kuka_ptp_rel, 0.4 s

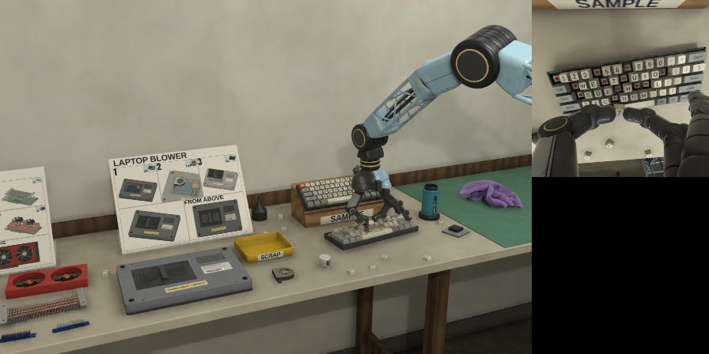R joints 22 66 -18 67 17 51 104, 771 -450 64, -4 -3 -100, -82 -57 5, 10, tips 0 -19 158, 30 113 166, 0 14 160, -30 113 166. Torso joints 592. Base. Camera 534 1180 744, 32 -90 -31, -94 -33 -2

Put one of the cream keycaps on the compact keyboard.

PTP_REL {A1 4.07, A2 5.60, A3 1.70, A4 -12.01, A5 -2.25, A6 4.89, A7 -8.83}
GRIP(6.5)
